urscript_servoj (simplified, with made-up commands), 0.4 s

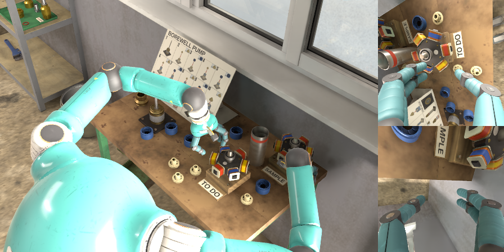R joints 63 55 -28 95 48 -85 34, 633 -289 847, 45 -2 -89, 89 6 45, 62, tips 0 -40 145, 12 39 147, -12 39 147. L joints 106 46 -68 105 -102 84 -121, 511 10 933, 27 -13 -96, -87 39 -30, 54, tips 0 36 145, 12 -35 147, -12 -35 147. Torso joints 418. Base. Camera -321 -591 1960, 56 48 -67, 65 -76 0
right: servoj([1.1064, 0.9557, -0.4846, 1.6538, 0.8442, -1.4914, 0.5942])
right: rq_move(130)
right: set_thumb([0.000, -0.040, 0.145])
right: set_index([0.012, 0.039, 0.147])
right: set_middle([-0.012, 0.039, 0.147])
left: servoj([1.8501, 0.7980, -1.1902, 1.8411, -1.7729, 1.4743, -2.1168])
left: rq_move(145)
left: set_thumb([0.000, 0.036, 0.145])
left: set_index([0.012, -0.035, 0.147])
left: set_middle([-0.012, -0.035, 0.147])
set_torso([0.418])
set_base([0.000, 0.000, 0.0000])

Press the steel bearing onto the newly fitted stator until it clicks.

right: rq_move(129)
right: set_thumb([0.000, -0.039, 0.145])
right: set_index([0.012, 0.040, 0.147])
left: servoj([1.7736, 0.9817, -1.1728, 2.2102, -1.9308, 1.4304, -1.9132])
